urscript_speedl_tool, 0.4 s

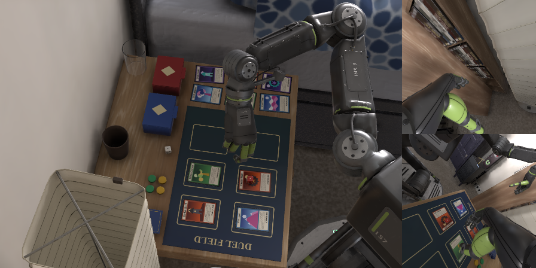R 119 1205 658, -19 98 0, 26 5 -97, 42, tips 15 18 125, 24 75 125, 6 75 125, -10 40 66, -21 40 59. L 33 1122 141, 0 100 0, 80 0 60, 96, tips 15 12 123, 21 -106 124, 4 -106 125, -13 -107 122, -28 -104 102. Camera 1997, 2 87 50, 100 -2 0

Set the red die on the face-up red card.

speedl(in_tool([-0.001, 0.000, -0.003, 0.00, 0.00, 0.00]), a=5) # right
rq_move(144) # right
set_thumb([0.000, 0.000, 0.000]) # right
set_index([0.000, 0.000, 0.000]) # right
set_middle([0.000, 0.000, 0.000]) # right
set_ring([0.000, 0.000, 0.000]) # right
set_little([-0.001, 0.000, 0.002]) # right
speedl(in_tool([0.000, 0.000, 0.000, 0.00, 0.00, 0.00]), a=5) # left
rq_move(0) # left
set_thumb([0.000, 0.000, 0.000]) # left
set_index([0.000, 0.000, 0.000]) # left
set_middle([0.000, 0.000, 0.000]) # left
set_ring([0.000, 0.000, 0.000]) # left
set_little([0.000, 0.000, 0.000]) # left
